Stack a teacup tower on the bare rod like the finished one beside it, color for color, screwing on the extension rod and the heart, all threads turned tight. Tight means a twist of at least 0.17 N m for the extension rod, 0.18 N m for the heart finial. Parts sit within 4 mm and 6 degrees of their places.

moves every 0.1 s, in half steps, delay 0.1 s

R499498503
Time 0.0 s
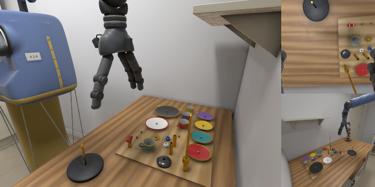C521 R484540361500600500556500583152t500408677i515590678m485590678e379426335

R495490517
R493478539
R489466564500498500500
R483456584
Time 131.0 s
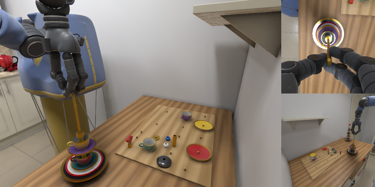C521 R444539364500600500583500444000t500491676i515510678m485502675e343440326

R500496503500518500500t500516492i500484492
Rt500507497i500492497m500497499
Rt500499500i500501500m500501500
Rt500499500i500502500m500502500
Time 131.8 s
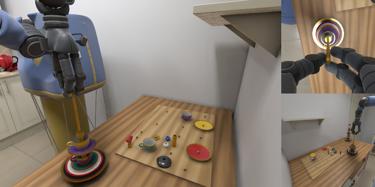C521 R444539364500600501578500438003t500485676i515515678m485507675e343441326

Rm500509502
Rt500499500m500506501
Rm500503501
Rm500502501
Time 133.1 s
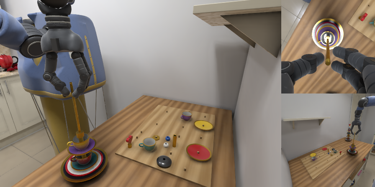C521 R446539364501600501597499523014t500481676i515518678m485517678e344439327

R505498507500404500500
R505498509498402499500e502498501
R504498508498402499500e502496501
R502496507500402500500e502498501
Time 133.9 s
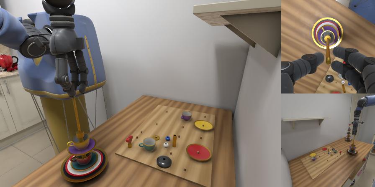C521 R447539366500600501487499599014t500481676i515518678m485517678e347436328

R497496510500402500500e494498501
R495498509500402500500e494504498
R494498508500402500500e494504498
R495498506500402500500e491504498
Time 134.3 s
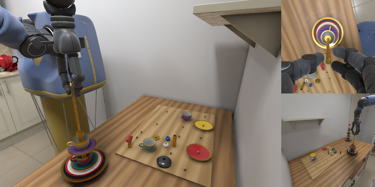C521 R447539367499600501424499565014t500481676i515518678m485517678e347435329

R495496506500404500500e490502500
R493496505498406499500e488506499
R492496504498406499500e487506497
R493498502500406500500e487508497
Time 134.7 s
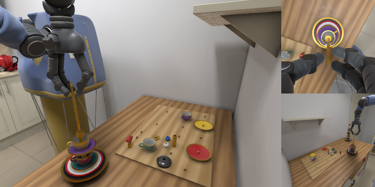C521 R445539367500600500400500499014t500481676i515518678m485517678e345434329

R494498501500406500500
R494498501500406500500e487508497
R493498499500406500500
R496496499500406500500e488506499
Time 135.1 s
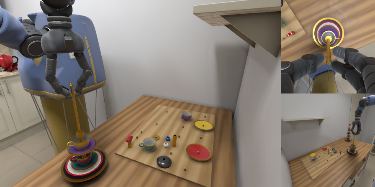C521 R444539367500600500425500434014t500481676i515518678m485517678e344435329

R496496499498406499500
R497496498498406499500e488506499
R498498496500406500500
R500498497500410500500e493504499
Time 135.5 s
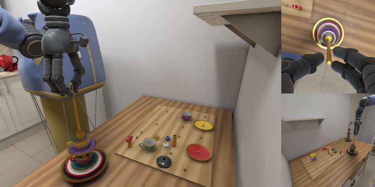C521 R443539366500600500486500401014t500481676i515518678m485517678e343435329

R501498498500424500500
R500496500498442499500t500504500i500495500m500495500
R499496502500470500500
R499498502500492500500t500504500i500495500m500495500
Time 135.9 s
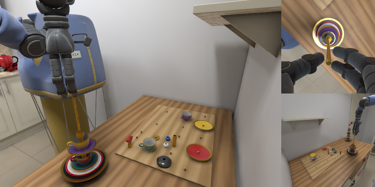C521 R443539365500600500536500407010t500483676i515516678m485515678e342435329

R500498503t500504500i500494500m500495500
Rt500504500i500494500m500495500
Rt500504501i500494500m500495500
Rt500501500i500497499m500499500
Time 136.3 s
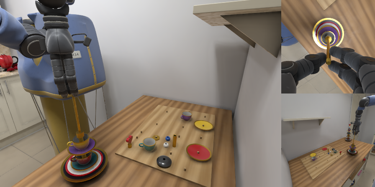C521 R444539365500600500537500407000t500487677i515511679m485509678e342435329

Rt500508496i500492496m500494497
Rt500516491i500486493m500489494
Rt500519489i500483491m500486493
Rt500517491i500484492m500491495
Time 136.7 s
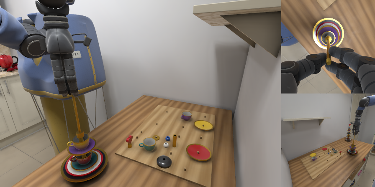C521 R443539365500600500537500407000t500490675i515510678m485502675e342435329

R500496503500506500500t500518491i500482492m500491496
R499496504500528500500e496502499
R499496507500554500500
R499496507500576500500e498504499
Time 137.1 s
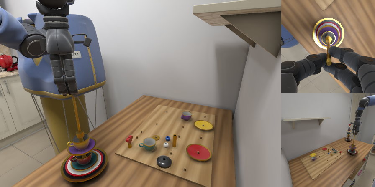C521 R443539365500600500523500403000t500490675i515509678m485501675e342435329

R498496509500590500500
R500496510500594500500e501504498
R503496510500594500500e502504497
R503496510500594500500e502506497
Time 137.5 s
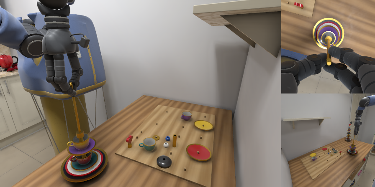C521 R444539366500600500459500409000t500490675i515509678m485501675e343434329

R504496508502596501500e502508497
R504496508502594501500e502506497
R505496507500594500500e501506496
R503496505500594500500e501508496
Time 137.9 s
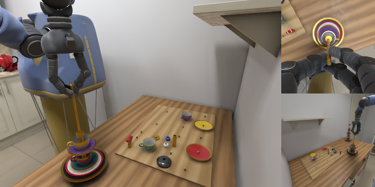C521 R445539367500600500409500458000t500491675i515509678m485501675e345434329

R503496505500594500500
R505496504500596500500e501510496
R505496504500596500500
R505496504500596500500e499508494
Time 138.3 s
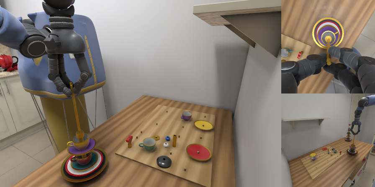C521 R446539367499600500404499527000t500490675i515509678m485501675e346435329

R504496501500596500500
R504496501500598500500e497510495
R503496500500598500500
R503496500500598500500e495512493
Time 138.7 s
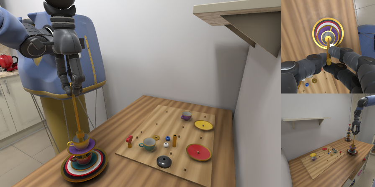C521 R447539366499600500446499584000t500490675i515509678m485501675e347436328

R501496498500598500500e492510494
R501496498500598500500
R498496499500600500500e489514494
R498496499500600500500
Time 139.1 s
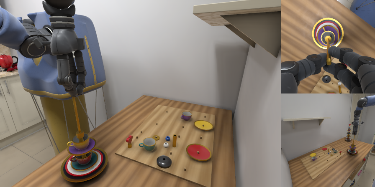C521 R447539365500600501517499599000t500490675i515509678m485501675e347437328

R498496499500598500500e487512495
R496496499500598500500
R494496501500600500500e487514495
R496496502500598500500
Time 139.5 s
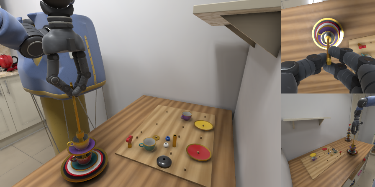C521 R446539364500600501579499561000t500490675i515509678m485501675e345439327

R496496502500596500500e488512496
R495496503500594500500
R493496505500594500500e490510497
R495496503500594500500e491508498
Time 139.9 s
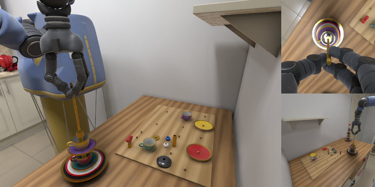C521 R445539364500600501600500494000t500490675i515509678m485501675e344440326

R496496505500584500500
R498496506500570500500
R499496504500544500500
R499496504499518502500t500516492i500484492m500493496
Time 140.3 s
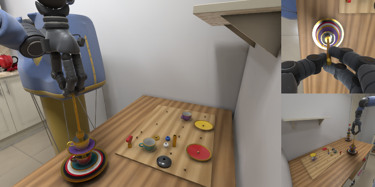C521 R444539364501600501581500441000t500490675i515509678m485501675e343441326

Rt500507497i500493497m500497499
Rt500499500i500501500m500501500
R500496503t500498500i500502500m500502500
Rt500498500i500503500m500503500
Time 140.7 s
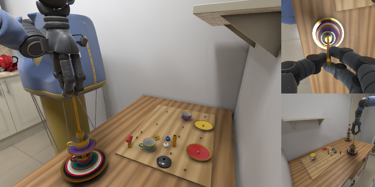C521 R444539364500600500578500438000t500488676i515510679m485501675e344441326

Rt500497500i500503500m500504500
Rt500493500i500507500m500511502
Rt500492500m500511502
Rt500496500i500504499m500510502
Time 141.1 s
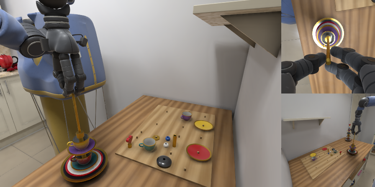C521 R444539364500600500578500438007t500483676i515515678m485509676e344441326

Ri500501500
Rm500504501
Rt500501501
hold
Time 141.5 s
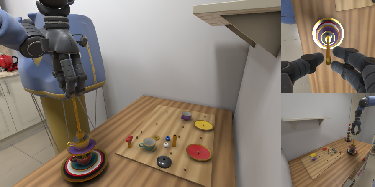C521 R444539364500600500578500438014t500481676i515518678m485517678e344441326

R500496503500482500500e493504499
R502498501500458500500
R503498502498434499500e496504499
R506496502500416497500
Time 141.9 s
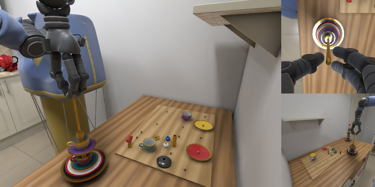C521 R445539364500600500593500463014t500481677i515518678m485517678e344440326

R506496502500408500500e497498500
R505498504500406500500
R506496505500406500500e502498501
R506496505500406500500e500498500
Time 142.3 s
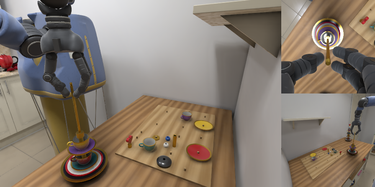C521 R446539364500600501592499540014t500481677i515518678m485517678e345439327

R505496507498404499500e502498501
R504498508498402499500e501500498
R504498508498400499500e501500498
R502496507500402500500
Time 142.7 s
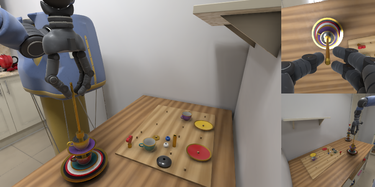C521 R447539365500600501549499587014t500481677i515518678m485517678e346437327

R501496508500402500500e499500502
R500498510500402500500
R499498512498402499500e497500500
R497496510498402499500e494498501
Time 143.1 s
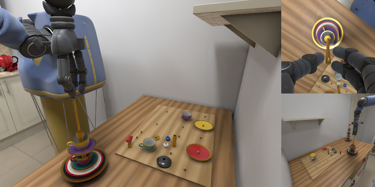C521 R447539366500600501478499598014t500481677i515518678m485517678e347436328

R495496509500402500500e494500501
R495498509500402500500e494502501
R497498508500402500500e494504498
R495496506500402500500e491504498
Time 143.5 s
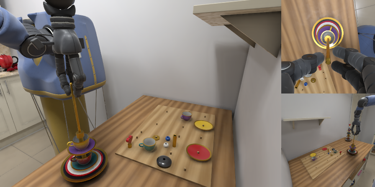C521 R446539367499600501418499558014t500481677i515518678m485517678e347435329

R493498505500404500500e490502500
R493498505498406499500e488504499
R493496505498406499500e487506497
R493496502500406500500e487508497
